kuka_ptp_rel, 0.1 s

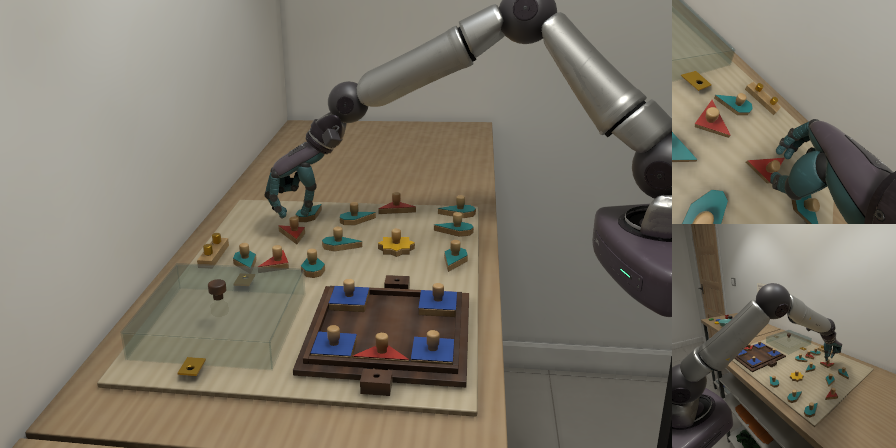R joints 42 49 29 72 -17 27 -9, 683 -240 68, 0 0 -100, 99 -12 0, 27, tips 15 26 125, 24 67 126, 6 68 125, -10 40 66, -21 39 59. Torso joints 643. Base. Camera 684 1126 626, -6 -92 -40, -100 8 -4

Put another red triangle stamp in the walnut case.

PTP_REL {A1 -0.11, A2 0.37, A3 -0.18, A4 0.11, A5 -0.08, A6 -0.50, A7 0.02}
GRIP(17.8)
SET_thumb({thumb_x 0.1, thumb_y 2.2, thumb_z 0.0})
SET_index({index_x 0.0, index_y -2.9, index_z 0.1})
SET_middle({middle_x -0.5, middle_y -2.4, middle_z 0.0})
